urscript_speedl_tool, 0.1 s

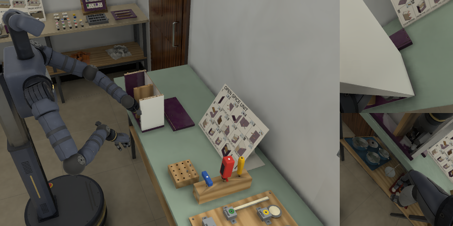R -260 1269 1258, 2 100 -1, 79 -1 61, 8, tips 15 31 124, 15 63 125, 6 44 74, -10 41 66, -22 39 60. L -118 1215 1392, 6 99 -10, -86 0 -52, 16, tips 17 -24 106, 18 -66 107, 7 -44 74, -10 -40 66, -21 -39 59. Base. Camera 2086, 0 63 78, 100 -1 0

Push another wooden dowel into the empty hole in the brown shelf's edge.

speedl(in_tool([0.000, 0.000, 0.000, 0.00, 0.00, 0.00]), a=5) # right
rq_move(233) # right
set_thumb([0.000, 0.000, 0.000]) # right
set_index([0.000, 0.000, 0.000]) # right
set_middle([0.000, 0.000, 0.000]) # right
set_ring([0.000, 0.000, 0.000]) # right
set_little([0.000, 0.000, 0.000]) # right
speedl(in_tool([0.000, 0.000, 0.000, 0.00, 0.00, 0.00]), a=5) # left
rq_move(224) # left
set_thumb([-0.005, -0.018, -0.002]) # left
set_index([0.002, 0.011, 0.000]) # left
set_middle([0.000, 0.000, 0.000]) # left
set_ring([0.000, 0.000, 0.000]) # left
set_little([0.000, 0.000, 0.000]) # left
set_base([0.000, 0.000, 0.00])
